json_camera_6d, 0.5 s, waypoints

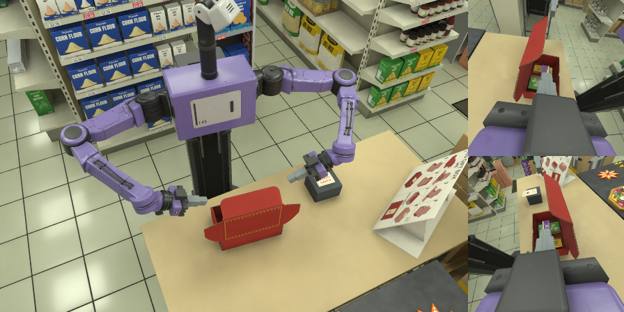R -109 158 1306, 87 7 49, 28 74 -62, 0. L 209 82 1364, -86 48 18, -28 -74 61, 0. Base. Camera 2181, -1 -64 -77
{"right": {"position": [-0.109, 0.158, 1.306], "rotation": [0.404, -0.673, -0.619, 0.282, 0.736, -0.616], "gripper": 0.000}, "left": {"position": [0.209, 0.082, 1.364], "rotation": [-0.432, -0.474, -0.767, -0.283, -0.737, 0.614], "gripper": 0.000}, "base": [0.000, 0.000, 0.000]}

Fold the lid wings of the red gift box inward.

{"right": {"position": [-0.152, 0.262, 1.347], "rotation": [0.235, -0.678, -0.697, 0.281, 0.734, -0.619], "gripper": 0.003}, "left": {"position": [0.277, 0.161, 1.424], "rotation": [-0.267, -0.556, -0.787, -0.281, -0.737, 0.615], "gripper": 0.000}, "base": [0.000, 0.000, 0.000]}
